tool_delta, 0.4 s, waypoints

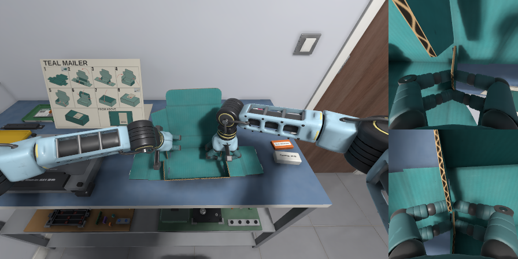R 102 509 355, 0 100 0, -100 0 0, 4, tips 19 -12 106, 19 8 104, -19 9 104, -19 -9 104. L -99 482 403, 16 81 56, -99 14 9, 0, tips 19 7 106, 19 -5 108, -19 -5 107, -19 4 106. Base. Head 0 45. Camera 1380, 0 71 71, 100 0 0

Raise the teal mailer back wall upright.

R499503501500501500496t500513492i500484489m500484489r500516488 L503502507500501499500t500487490i500519480m500518482r500483483 B500500499 E499500
